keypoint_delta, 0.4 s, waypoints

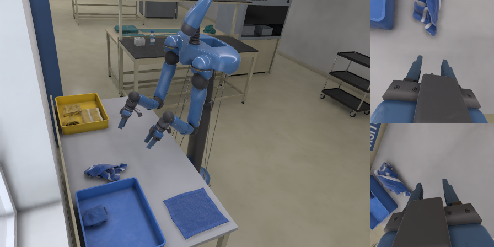R -323 1060 1559, -34 91 -26, 8 30 95, 52. L -123 1056 1377, -51 85 -15, -36 -5 93, 50. Base. Camera 2045, 6 54 84, 99 -11 0

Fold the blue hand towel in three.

R500500500 L500500500 B499601501
